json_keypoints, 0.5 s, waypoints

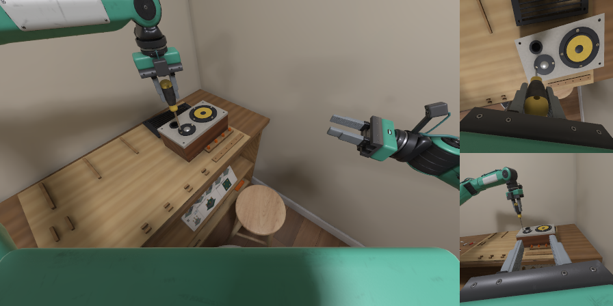R 448 -283 268, 50 87 0, 87 -50 0, 48. L 579 189 279, 0 0 -100, 46 -89 0, 32. Base. Head 0 50. Camera 130 -1 538, 63 0 -77, 0 -100 0
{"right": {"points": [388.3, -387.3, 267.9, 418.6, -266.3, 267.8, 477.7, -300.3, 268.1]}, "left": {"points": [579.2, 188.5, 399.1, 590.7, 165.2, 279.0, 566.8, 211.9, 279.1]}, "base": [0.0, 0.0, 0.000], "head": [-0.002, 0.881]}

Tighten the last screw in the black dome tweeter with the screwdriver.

{"right": {"points": [388.3, -387.3, 267.8, 418.6, -266.3, 267.7, 477.8, -300.3, 268.0]}, "left": {"points": [579.4, 188.7, 395.1, 588.4, 184.8, 275.0, 569.9, 192.5, 275.1]}}
